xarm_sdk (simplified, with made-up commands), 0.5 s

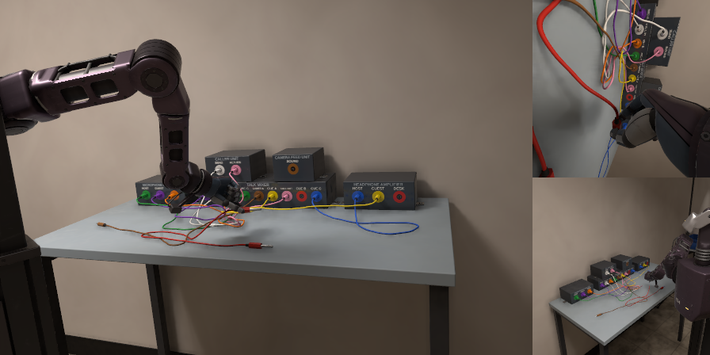R -43 -620 77, -55 -55 -63, 71 -71 0, 3, tips 13 29 104, 14 50 106, 5 38 53, -9 36 47, -18 35 43. Base. Camera -934 3 363, 77 -61 -19, -63 -77 -8
arm.set_servo_cartesian([-43.2, -620.0, 77.2, -179.7, 50.9, 45.2])
arm.set_gripper_position(29)
arm.move_thumb(12.9, 28.7, 104.0)
arm.move_index(14.3, 49.9, 105.5)
arm.move_middle(5.3, 38.1, 52.9)
arm.move_ring(-8.9, 35.7, 47.3)
arm.move_little(-18.4, 35.1, 43.0)
base.move(0.0, 0.0, 0.0)

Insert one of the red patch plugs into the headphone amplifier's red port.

arm.set_servo_cartesian([35.2, -618.3, 103.2, -179.6, 51.0, 67.0])
arm.set_gripper_position(0)
arm.move_thumb(16.5, 51.5, 94.0)
arm.move_index(17.1, 27.3, 95.2)
arm.move_middle(5.3, 37.6, 53.4)
arm.move_ring(-9.0, 35.8, 46.9)
arm.move_little(-18.1, 35.1, 43.2)
base.move(0.0, -0.3, 0.0)
